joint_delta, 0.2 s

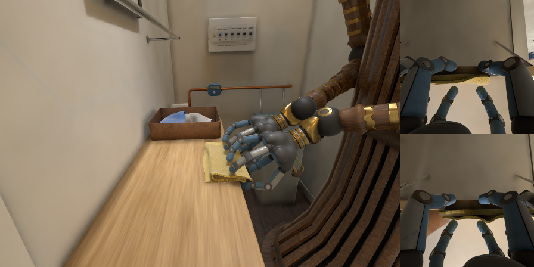R joints -9 -32 -22 103 -67 -33 24, 437 -47 869, 85 0 -53, 38 71 60, 74, tips 0 -47 179, 47 0 179, 0 47 179, -47 0 179. L joints -30 -33 -8 106 -64 -39 31, 437 100 869, 85 1 -52, -38 71 -60, 71, tips 0 46 178, 45 0 178, 0 -45 178, -45 0 178. Torso joints 597. Base. Camera 534 632 1202, 3 -93 -36, -100 -2 -3

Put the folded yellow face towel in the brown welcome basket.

R500498500502499500501495t500503499i496500499m500497499r504500499 L500498498502498499501494t500497500i497500501m500503501r503500500 B500500500
